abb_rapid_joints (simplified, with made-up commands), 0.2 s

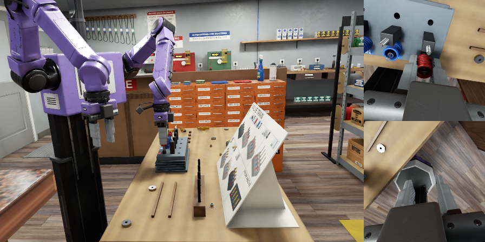R joints 157 10 5 119 -6 -47 33, 441 -245 229, 0 0 -100, -10 -99 0, 38. L joints 128 5 37 107 116 49 -99, 437 52 140, 0 0 -100, 50 -87 0, 26. Torso joints 827. Base. Camera 1084 -742 474, -55 80 -25, 83 56 -5
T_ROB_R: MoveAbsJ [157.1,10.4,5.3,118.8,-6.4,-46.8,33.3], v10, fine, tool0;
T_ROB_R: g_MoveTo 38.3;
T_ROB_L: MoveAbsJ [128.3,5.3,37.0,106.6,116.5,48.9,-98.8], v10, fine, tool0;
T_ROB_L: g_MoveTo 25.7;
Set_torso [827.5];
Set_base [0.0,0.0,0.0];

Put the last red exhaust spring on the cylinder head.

T_ROB_R: MoveAbsJ [157.1,10.4,5.3,118.8,-6.4,-46.7,33.3], v10, fine, tool0;
T_ROB_L: MoveAbsJ [125.2,3.9,35.6,105.6,115.2,45.4,-96.4], v100, fine, tool0;
T_ROB_L: g_MoveTo 15.7;
